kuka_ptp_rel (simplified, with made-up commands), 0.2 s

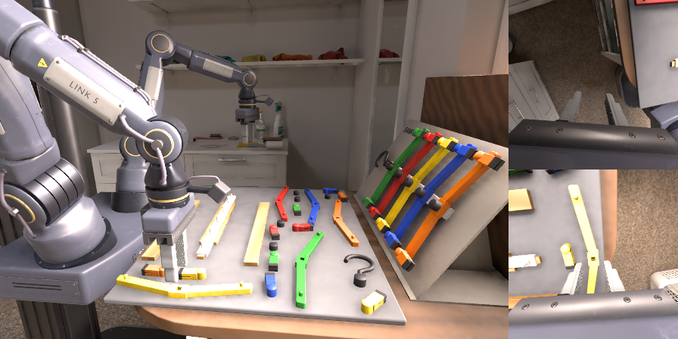R joints 11 9 6 121 -27 51 12, 351 -274 888, 0 0 -100, 0 -100 0, 34. L joints 12 8 -14 93 -17 71 -41, 381 431 984, 0 0 -100, -34 -94 0, 40. Torso joints 446. Base. Camera 544 -708 1190, -12 95 -27, 99 12 -2

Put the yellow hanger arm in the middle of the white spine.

L: PTP_REL {A1 -0.04, A2 -0.22, A3 0.02, A4 0.23, A5 -0.07, A6 0.00, A7 0.07}
